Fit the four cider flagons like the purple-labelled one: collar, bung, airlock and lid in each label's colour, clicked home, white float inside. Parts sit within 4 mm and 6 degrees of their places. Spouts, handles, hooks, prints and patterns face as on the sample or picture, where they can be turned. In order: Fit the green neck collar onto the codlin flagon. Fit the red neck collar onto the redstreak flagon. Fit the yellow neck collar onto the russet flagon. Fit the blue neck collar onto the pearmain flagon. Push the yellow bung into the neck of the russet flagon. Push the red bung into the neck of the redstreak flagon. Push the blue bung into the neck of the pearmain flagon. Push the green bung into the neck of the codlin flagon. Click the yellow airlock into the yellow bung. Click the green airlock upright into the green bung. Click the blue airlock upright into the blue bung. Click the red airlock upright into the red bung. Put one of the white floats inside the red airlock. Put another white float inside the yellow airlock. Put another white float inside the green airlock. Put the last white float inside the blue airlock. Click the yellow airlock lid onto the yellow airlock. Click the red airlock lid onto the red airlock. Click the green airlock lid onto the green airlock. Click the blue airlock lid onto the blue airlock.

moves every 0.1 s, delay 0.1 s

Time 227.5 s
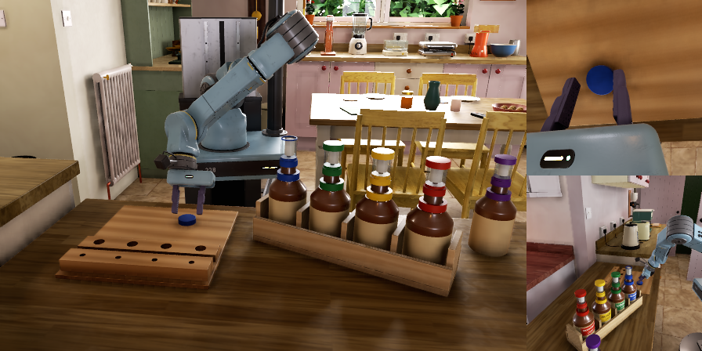C520 R454608479495582443400500508045e518515519

R500511500
R500507500500500500485
hold
R501501500
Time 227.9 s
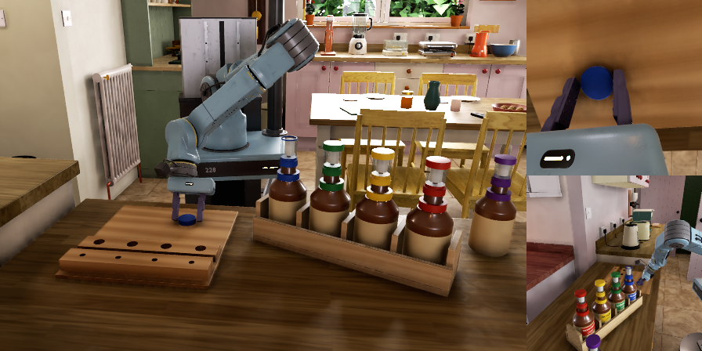C520 R454612479495582443400500508045e519519517

R502500500
hold
hold
hold
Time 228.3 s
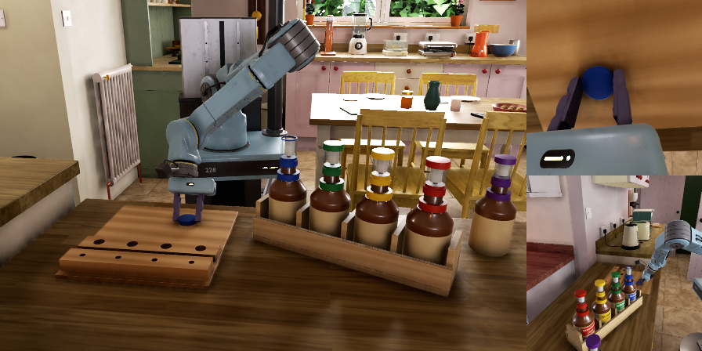C520 R454612479495582443400500508039e519519517

R500496500
R501490500
R505481500
R510473499500499500500
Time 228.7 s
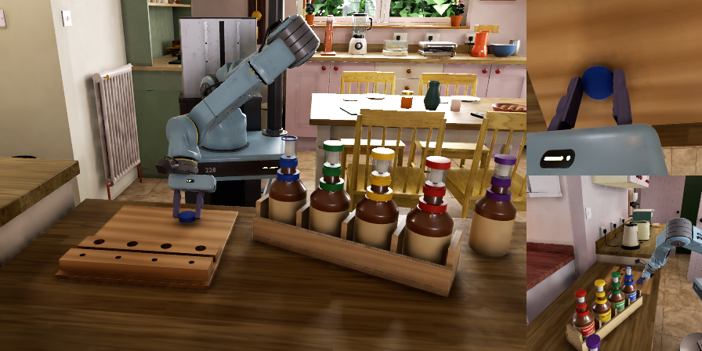C520 R455610479495582443400500508039e519517518

R519467499500498500500
R527464499500497500500
R533462499500497500500e514465542
R535462498500497500500
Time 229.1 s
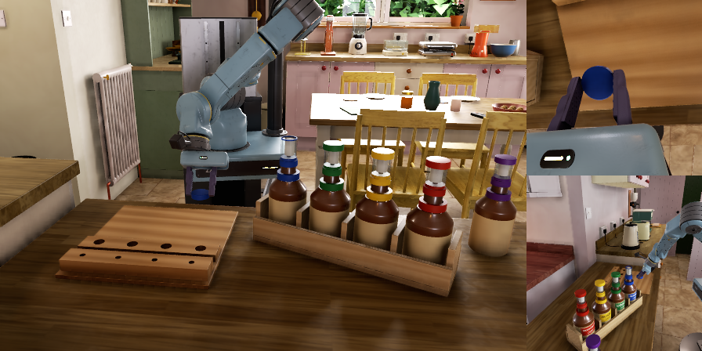C520 R464594479497582443400500505039e522503530

R537462497500496500500
R536462498500496500500
R537463498500495500500
R538464498500495500500
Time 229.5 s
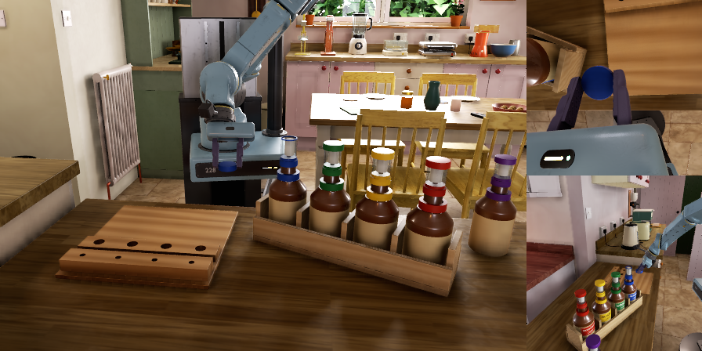C520 R481578478501582443400501499039e525488550

R539465497499495500500
R541466497499494500500e503488534
R540470498500493500500
R539474498500493500500
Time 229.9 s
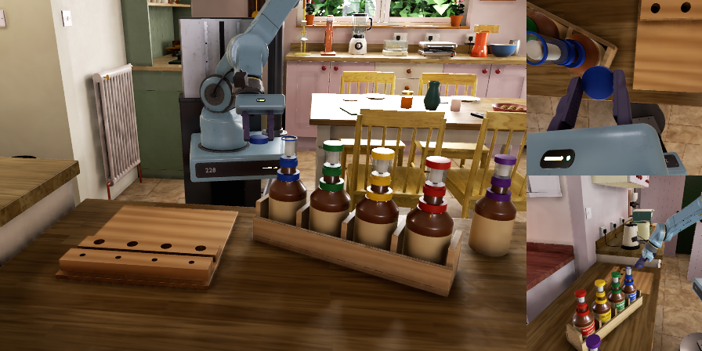C520 R498562477506582443401500490039e525479567

R530482499500494500500
R519491499500496500500
R509495499500498500500
hold
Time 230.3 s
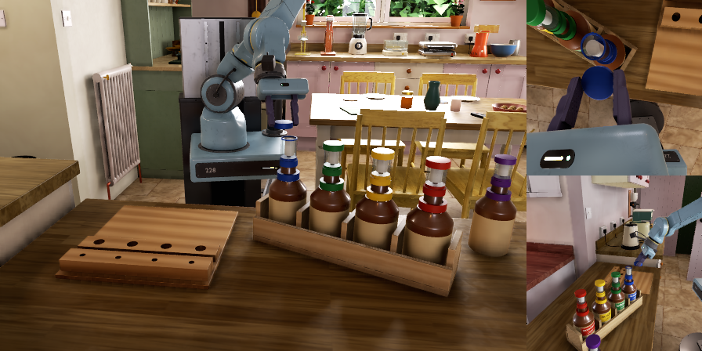C520 R509556477510582444402500482039e527478574

hold
hold
R500501497
R501502492
R503503485
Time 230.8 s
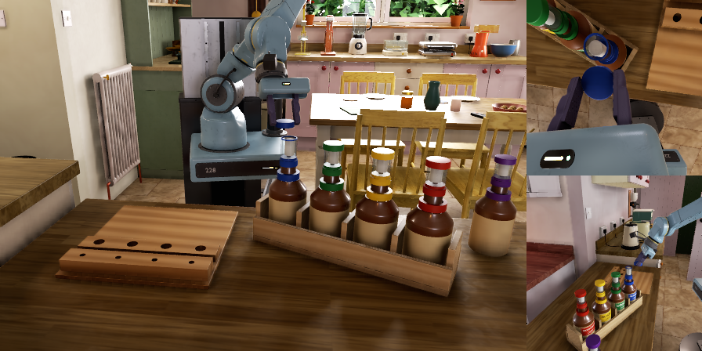C520 R510555476510582444402500482039e527478574

R504503480
R503503481
R502503484
R502504490
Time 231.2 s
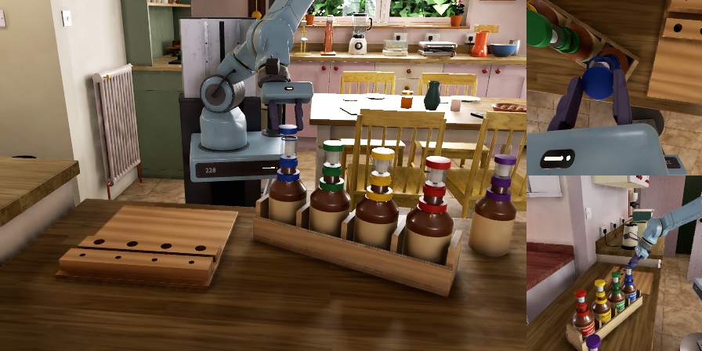C520 R511557469510582444402500482039e530482568

R501505494
R500505499
R500506500
R500506500
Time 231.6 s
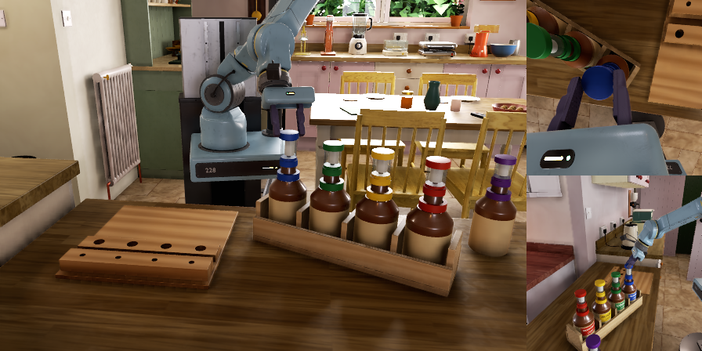C520 R511559466510582444402500482039e530484564

R500506500
R500504500
R500505500
hold
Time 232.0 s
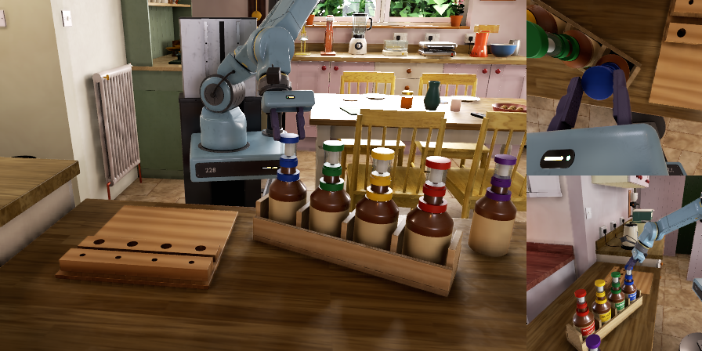C520 R512560466511582444402501482039e530484564

hold
R500507500
R500509500
R500513500
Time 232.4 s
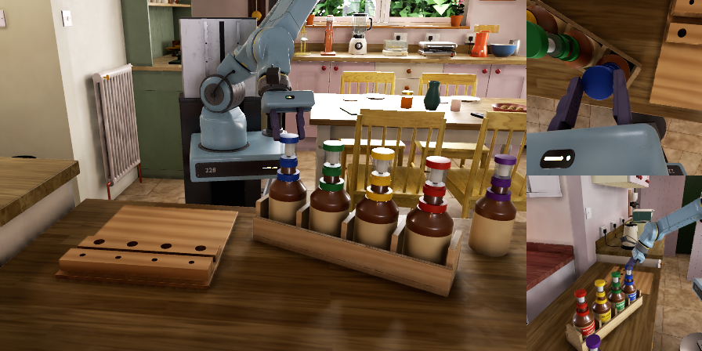C520 R512561466511582443402501482039e530484564

R500517500
R500520499
R500521499
R500521500
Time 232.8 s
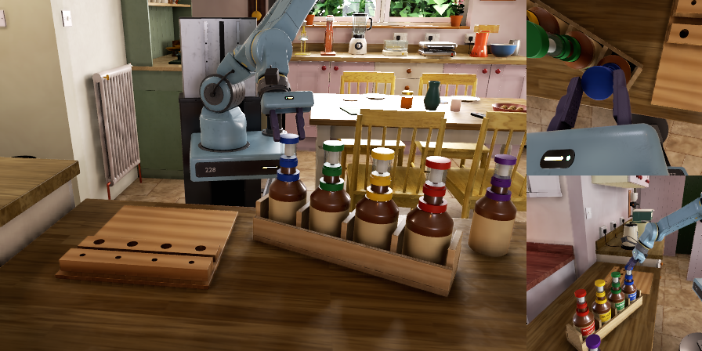C520 R512561466513581442402503482039e529484563

hold
hold
hold
R500516499
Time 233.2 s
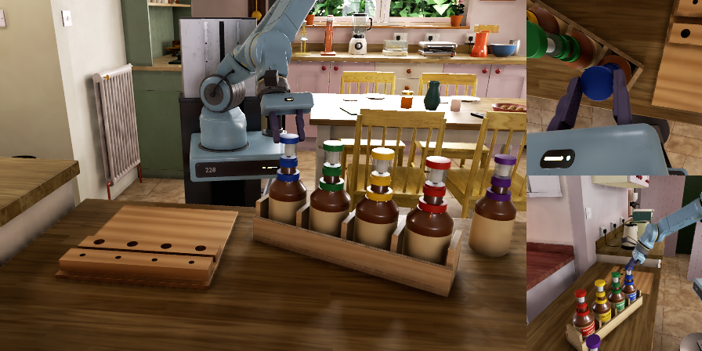C520 R512562466513580442402503482039e529484563

R500513499
R500509499
R500504500502500504510
R499501500502500503509
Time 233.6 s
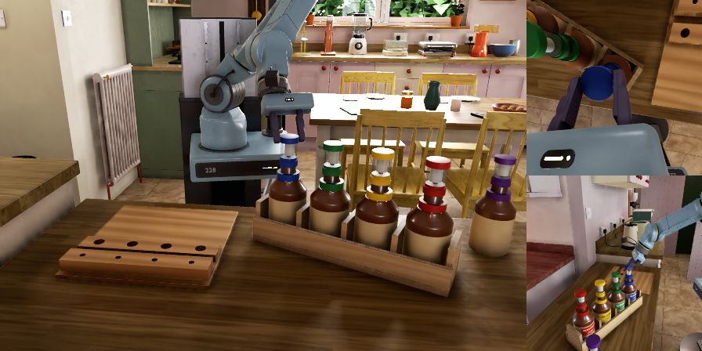C520 R512562466513581443402503482039e530484563

R500497499
R499495500
R498495501
R497491503
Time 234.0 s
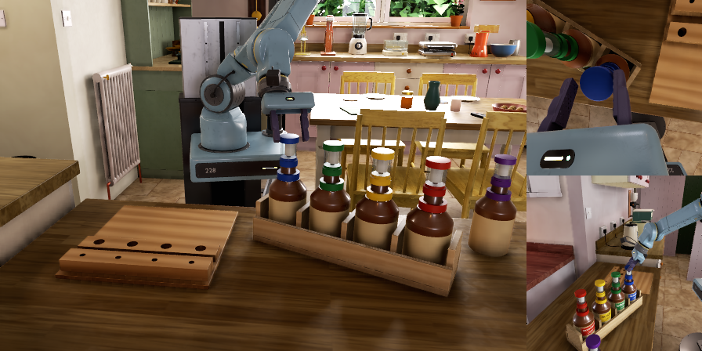C520 R511561466511582444402501482048e530484564

R497485508500500500512
R495481518
R492480527
R488481537
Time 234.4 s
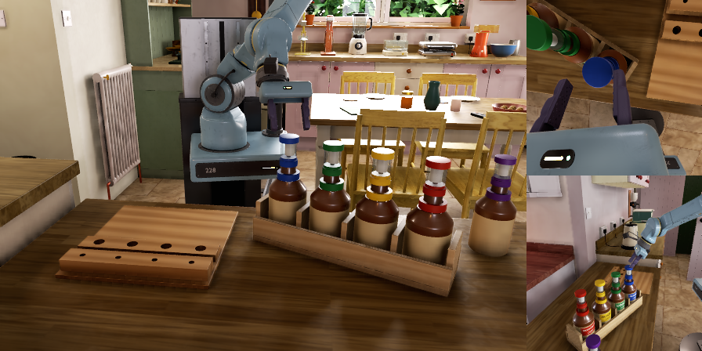C520 R510556468511582444402500482056e528480569

R486482543
R486484543
R488487540500500500500
R491490530
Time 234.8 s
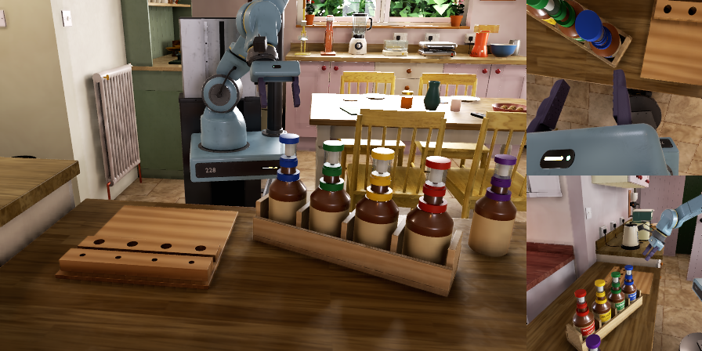C520 R504547487511582444402501482060e520471587

R494493519
R497498508
R499500503
hold
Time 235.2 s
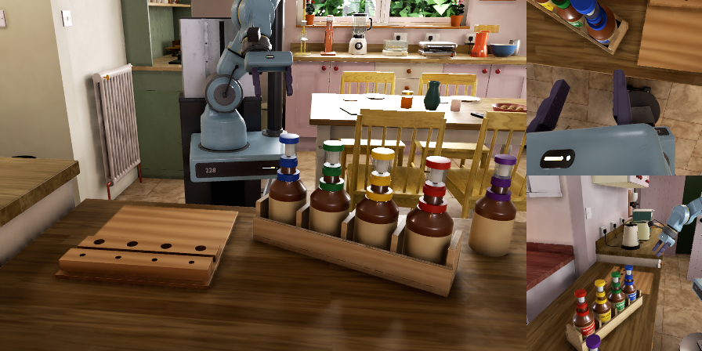C520 R501544497511582444402501482060e517469596

hold
hold
hold
hold
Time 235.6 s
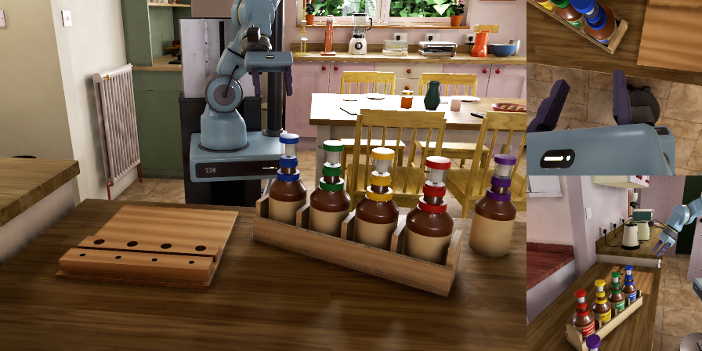C520 R501544497511582444402501482060e517469596

hold
hold
hold
hold
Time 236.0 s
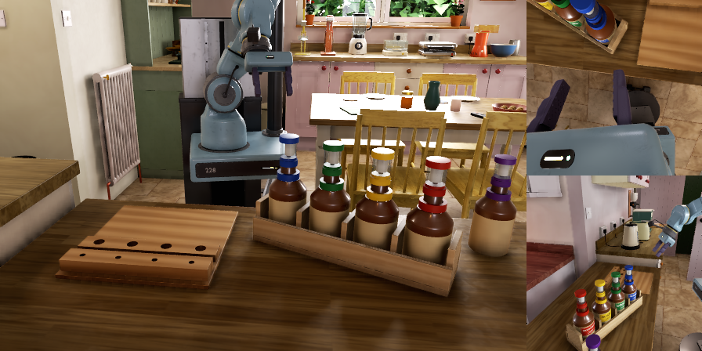C520 R501544497511582444402501482060e517469596

hold
hold
hold
hold
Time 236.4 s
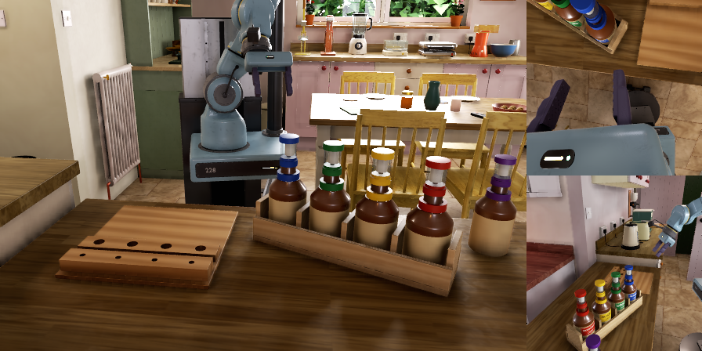C520 R501544497511582444402501482060e517469596

done
